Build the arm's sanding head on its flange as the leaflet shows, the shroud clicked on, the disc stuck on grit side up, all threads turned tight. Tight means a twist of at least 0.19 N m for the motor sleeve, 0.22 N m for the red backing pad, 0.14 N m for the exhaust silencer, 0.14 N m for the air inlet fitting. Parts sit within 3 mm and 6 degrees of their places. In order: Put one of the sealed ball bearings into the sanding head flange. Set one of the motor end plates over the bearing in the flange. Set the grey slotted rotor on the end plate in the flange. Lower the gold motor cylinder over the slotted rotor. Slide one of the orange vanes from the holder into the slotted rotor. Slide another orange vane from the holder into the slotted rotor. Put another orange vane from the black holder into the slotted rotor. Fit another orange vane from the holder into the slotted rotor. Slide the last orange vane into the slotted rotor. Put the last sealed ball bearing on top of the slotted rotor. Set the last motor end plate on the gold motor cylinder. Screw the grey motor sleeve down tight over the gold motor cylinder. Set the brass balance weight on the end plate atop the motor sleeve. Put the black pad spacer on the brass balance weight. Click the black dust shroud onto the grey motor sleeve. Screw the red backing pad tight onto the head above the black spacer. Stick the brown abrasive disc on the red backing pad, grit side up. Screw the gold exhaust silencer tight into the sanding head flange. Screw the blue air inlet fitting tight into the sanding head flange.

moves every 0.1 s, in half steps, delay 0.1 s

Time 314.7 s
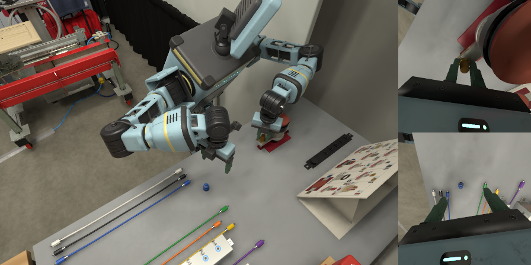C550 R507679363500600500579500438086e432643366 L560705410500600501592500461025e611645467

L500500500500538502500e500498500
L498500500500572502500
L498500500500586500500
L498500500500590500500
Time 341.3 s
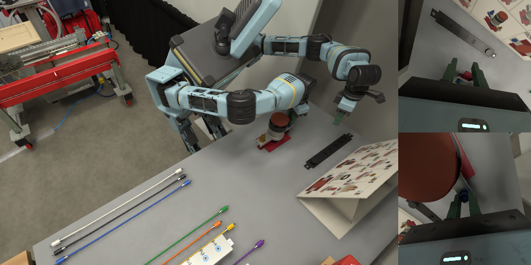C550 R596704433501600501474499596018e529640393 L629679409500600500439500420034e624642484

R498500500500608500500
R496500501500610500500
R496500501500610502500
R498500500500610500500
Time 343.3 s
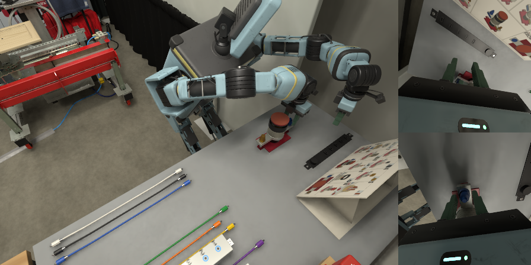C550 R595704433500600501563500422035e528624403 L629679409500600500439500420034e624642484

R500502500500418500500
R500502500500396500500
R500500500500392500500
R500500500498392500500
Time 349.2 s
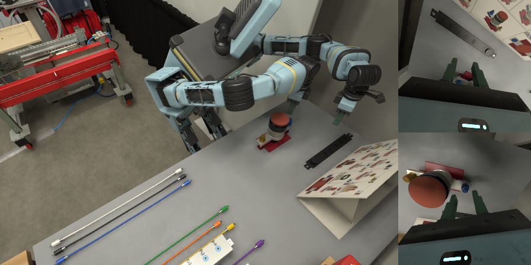C550 R593685435501600500551500586043e526628396 L629679409500600500439500420034e624642484

R470442519500500502530
R478464516
R491486505
R498496500500500500500
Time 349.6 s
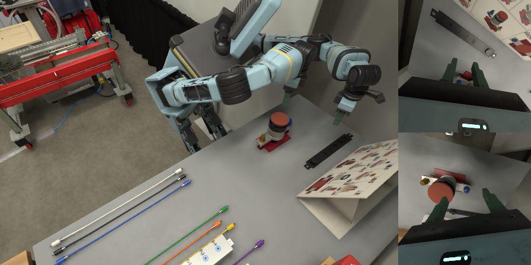C550 R587674439500600500551500586080e522621397 L629679409500600500439500420034e624642484

hold
hold
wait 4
R500502502
hold
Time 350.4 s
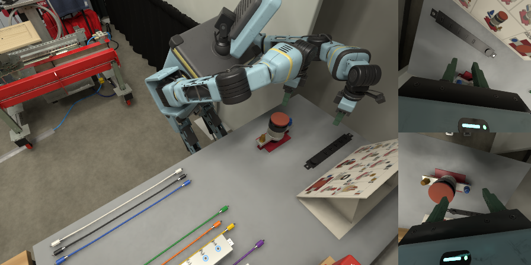C550 R587674438500600500551500586080e521620397 L629679409500600500439500420034e624642484

R500502500
hold
hold
hold
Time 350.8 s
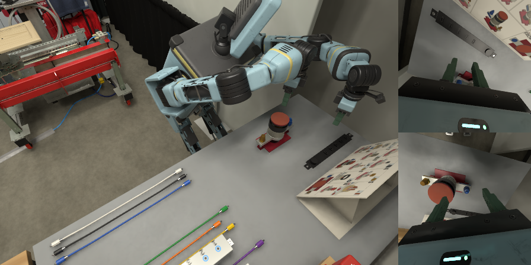C550 R587674439500600500551500586080e522620397 L629679409500600500439500420034e624642484

hold
hold
hold
hold
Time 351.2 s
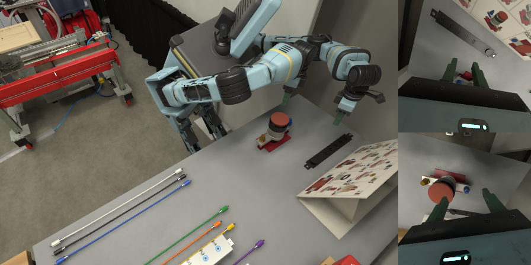C550 R587674439500600500551500586080e522620397 L629679409500600500439500420034e624642484

done
